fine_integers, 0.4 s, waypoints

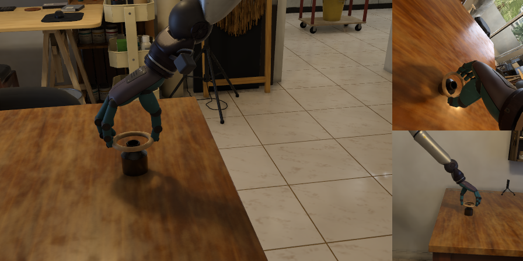R 567 438 869, 5 -3 -100, 68 74 1, 68, tips 15 6 124, 21 89 126, 4 89 126, -12 84 121, -28 85 109. Camera 31 962 1227, 54 -73 -42, -81 -59 -2
56720,43812,86929,11202,28686,-184,6758,1476,616,12406,2109,8881,12557,375,8867,12566,-1236,8375,12134,-2772,8523,10933

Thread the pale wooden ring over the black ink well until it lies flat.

56735,43786,87360,11207,28696,-206,5299,1481,1051,12462,2108,8712,12568,377,8721,12560,-1237,8445,12156,-2774,8508,10931
